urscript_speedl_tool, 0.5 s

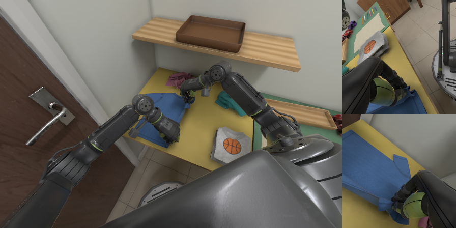R 79 487 436, 0 100 0, -90 0 43, 0, tips 15 39 125, 22 50 126, 5 50 126, -12 47 121, -27 48 109. L -8 538 236, 0 100 -1, -92 0 38, 0, tips 15 -38 124, 21 -50 126, 5 -51 125, -13 -46 122, -28 -49 109. Base. Head -23 54. Camera 587, 0 81 59, 100 0 0

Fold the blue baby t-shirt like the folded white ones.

speedl(in_tool([0.000, 0.017, -0.006, 0.00, 0.00, -0.04]), a=5) # right
rq_move(255) # right
set_thumb([0.000, 0.000, 0.000]) # right
set_index([0.000, 0.000, 0.000]) # right
set_middle([0.000, 0.000, 0.000]) # right
set_ring([0.000, 0.000, 0.000]) # right
set_little([0.000, 0.000, 0.000]) # right
speedl(in_tool([-0.001, 0.007, -0.002, 0.00, 0.00, 0.00]), a=5) # left
rq_move(255) # left
set_thumb([0.000, 0.000, 0.000]) # left
set_index([0.000, 0.000, 0.000]) # left
set_middle([0.000, 0.000, 0.000]) # left
set_ring([0.000, 0.000, 0.000]) # left
set_little([0.000, 0.000, 0.000]) # left
set_base([0.000, 0.000, 0.000])
set_head([0.00, 0.00])
